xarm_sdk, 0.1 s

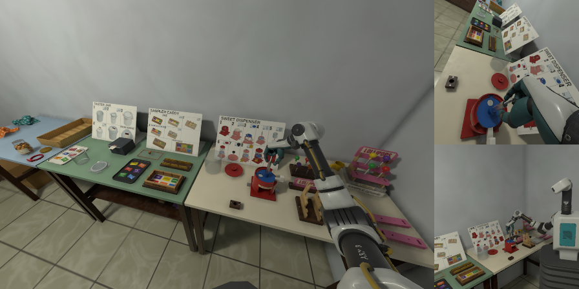R 517 -424 204, -6 7 -100, 85 53 -1, 13, tips 15 27 124, 15 67 125, 6 43 74, -10 41 66, -21 39 60. Base. Camera 89 -30 681, 78 -22 -59, -27 -96 0
arm.set_servo_cartesian([517.1, -424.4, 203.7, -179.3, -5.2, 122.0])
arm.set_gripper_position(113)
arm.move_thumb(15.2, 27.1, 123.9)
arm.move_index(15.3, 66.7, 125.5)
arm.move_middle(6.4, 43.2, 74.2)
arm.move_ring(-9.7, 40.5, 65.9)
arm.move_little(-21.2, 39.0, 59.7)
base.move(0.0, 0.0, 0.0)

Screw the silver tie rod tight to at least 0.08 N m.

arm.set_servo_cartesian([519.0, -422.9, 204.4, -180.0, -5.2, 138.9])
arm.set_gripper_position(114)
arm.move_thumb(15.4, 27.2, 123.9)
arm.move_index(14.7, 67.1, 124.8)
arm.move_middle(6.3, 43.5, 74.1)
arm.move_little(-20.8, 39.4, 59.1)
